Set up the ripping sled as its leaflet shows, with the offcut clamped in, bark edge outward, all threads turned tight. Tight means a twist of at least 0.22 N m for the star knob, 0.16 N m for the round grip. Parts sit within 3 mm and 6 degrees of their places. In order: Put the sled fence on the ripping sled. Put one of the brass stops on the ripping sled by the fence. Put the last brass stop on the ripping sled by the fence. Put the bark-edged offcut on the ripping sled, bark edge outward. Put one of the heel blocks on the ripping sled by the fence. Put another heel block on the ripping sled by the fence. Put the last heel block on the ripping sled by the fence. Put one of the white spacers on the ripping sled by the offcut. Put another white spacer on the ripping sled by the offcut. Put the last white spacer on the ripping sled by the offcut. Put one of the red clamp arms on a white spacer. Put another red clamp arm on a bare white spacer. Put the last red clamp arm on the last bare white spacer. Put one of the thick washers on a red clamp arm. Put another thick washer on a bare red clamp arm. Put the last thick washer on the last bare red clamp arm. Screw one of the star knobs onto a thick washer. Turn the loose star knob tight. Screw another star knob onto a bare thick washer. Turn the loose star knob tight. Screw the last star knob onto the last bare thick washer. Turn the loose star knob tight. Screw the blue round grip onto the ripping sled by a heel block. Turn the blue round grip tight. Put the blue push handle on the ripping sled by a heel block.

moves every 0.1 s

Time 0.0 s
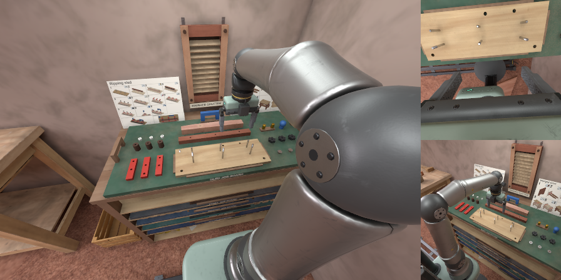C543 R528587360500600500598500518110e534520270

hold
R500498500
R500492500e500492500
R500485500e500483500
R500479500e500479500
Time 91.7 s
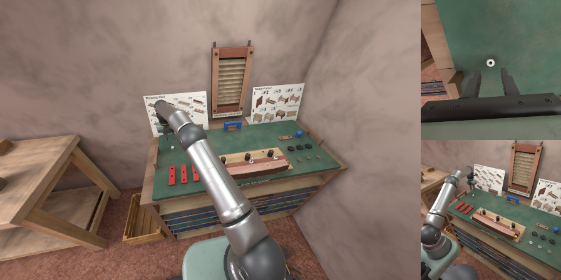C543 R438656415501600499598500518036e486583340

R498516502
R500507501
hold
hold
hold
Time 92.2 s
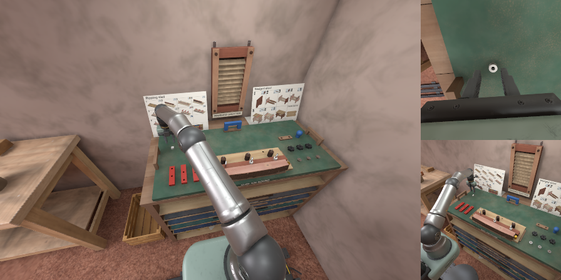C543 R437660415500600500598500518036e486585341

R502506498
R503513496
R503519496
R503522496
R502521498
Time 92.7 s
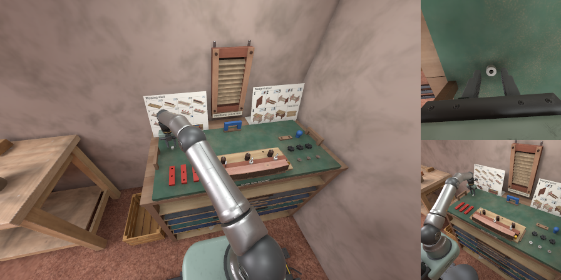C543 R439669414500600500598500518036e486585341

R501516499
R500509500
hold
hold
R500500500500500500464
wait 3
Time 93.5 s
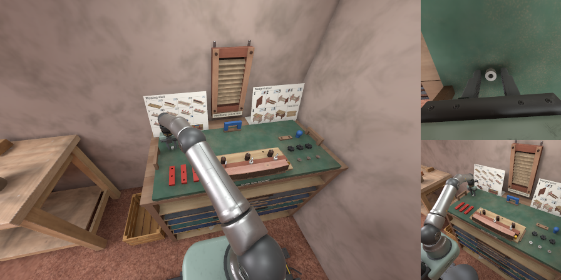C543 R439672414500600500598500518036e486586341

hold
hold
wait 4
R500498500
R500491500
R500482500
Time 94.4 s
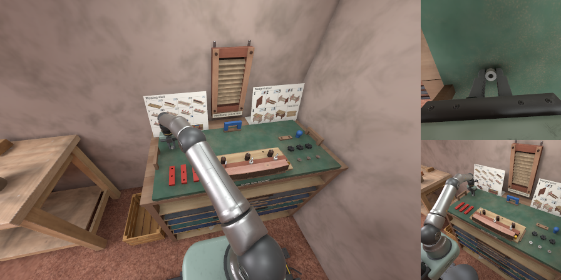C543 R439671414500600500598500518019e486586341

R500468500
R502457499
R510450494
R521452489
R535465482
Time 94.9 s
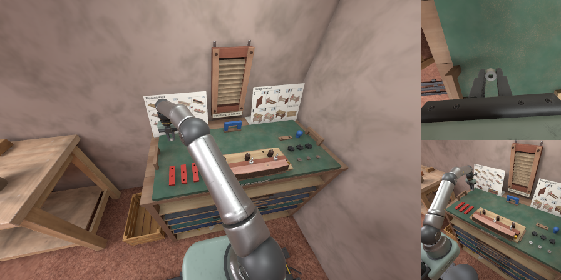C543 R443648411500600500598500518019e491570336

R545480476
R550491472
R552497472e533460478
R552500472
R552501472
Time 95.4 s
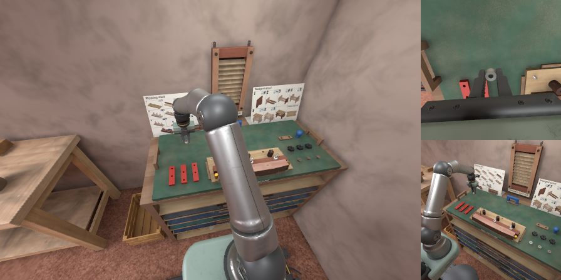C543 R470642397500600500598500518019e508545323

R552500471
R553500472
R552500472
R552500472
R552500472
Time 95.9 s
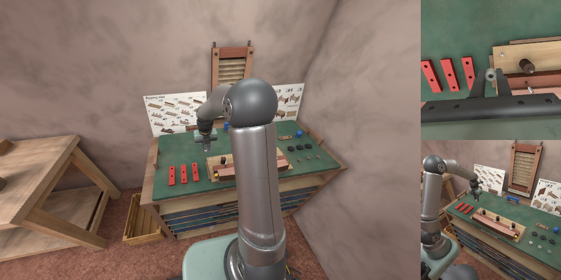C543 R499643381500600500598500518019e522533310

R551500473
R547500474
R541502478
R528507485
R514511493
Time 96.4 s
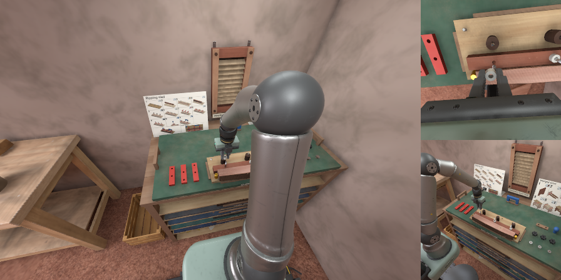C543 R522644368500600500598500518019e530527300

R505508498
hold
hold
hold
R499505500
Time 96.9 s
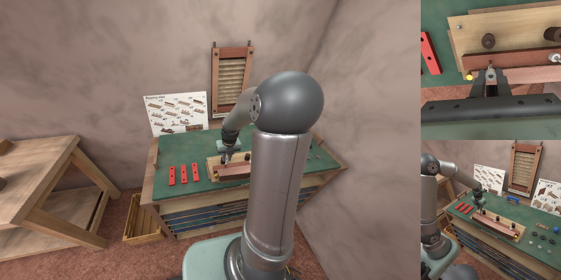C543 R524646368500600500598500518019e530527300

R499509499
R499510500
R500509500
R500513500
R500519500
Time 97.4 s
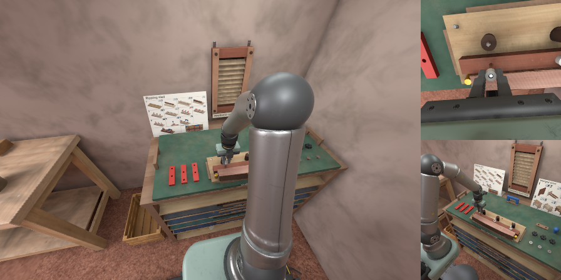C543 R523653368500600500598500518019e530529304

R500521500
R500519500
R500514500
R500509500
R500505500
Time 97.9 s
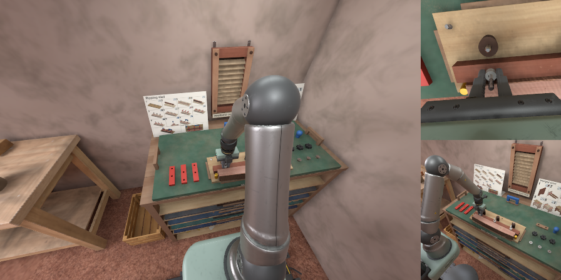C543 R523661368500600500598500518019e529532310

hold
hold
R500501500500500500527
hold
hold
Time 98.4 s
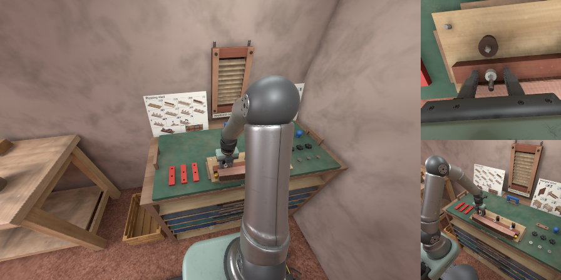C543 R523661368500600500598500518046e529532311

hold
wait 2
R500495500
R500488500
R498477500
R495466500
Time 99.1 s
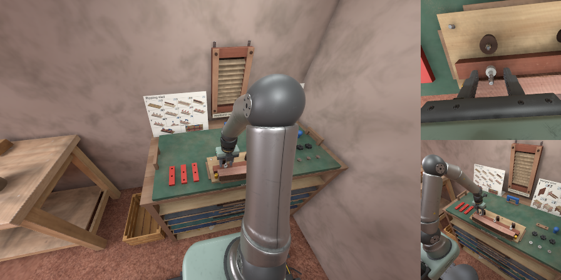C543 R523656368500600500598500518046e530530307

R483466499
R465476498500499500500
R451489498
R446498498
R445503498500499500500
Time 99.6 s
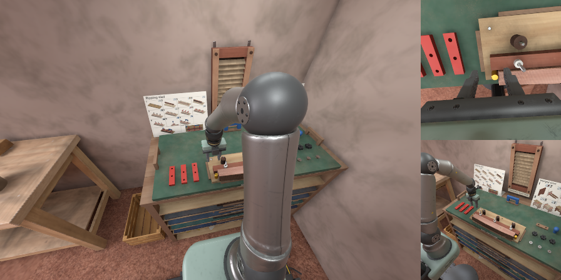C543 R503645367500600500598500519046e524528301

R445507498
R453515498
R465526499
R479529499
R491524499
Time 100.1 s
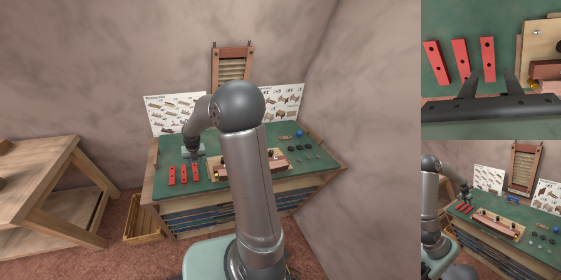C543 R481655366501600500598500520046e513534309

R498515500
hold
R501501500
hold
R500500500
